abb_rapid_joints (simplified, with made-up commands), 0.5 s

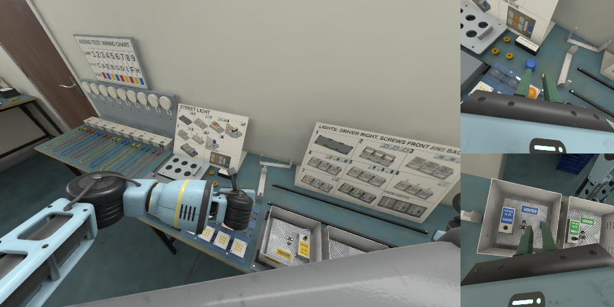R joints 42 106 -75 99 113 -79 172, 111 -577 127, -47 31 -83, 18 95 25, 18. L joints 83 3 -104 101 19 -84 -81, 456 -85 141, 76 -13 -64, -18 -98 -2, 24. Torso joints 507. Base. Head -8 42. Camera 110 -12 639, 74 -10 -67, -14 -99 0
T_ROB_R: MoveAbsJ [41.8,105.5,-74.9,99.4,113.4,-78.9,171.9], v10, fine, tool0;
T_ROB_R: g_MoveTo 18.0;
T_ROB_L: MoveAbsJ [83.0,3.2,-104.3,100.6,19.2,-84.3,-81.4], v10, fine, tool0;
T_ROB_L: g_MoveTo 24.2;
Set_torso [506.6];
Set_base [0.0,0.0,0.0];
Set_head [-8.0,41.9];

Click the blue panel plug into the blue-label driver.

T_ROB_R: MoveAbsJ [6.6,110.7,-52.5,99.8,125.6,-68.5,171.6], v300, fine, tool0;
Set_head [-8.1,41.8];
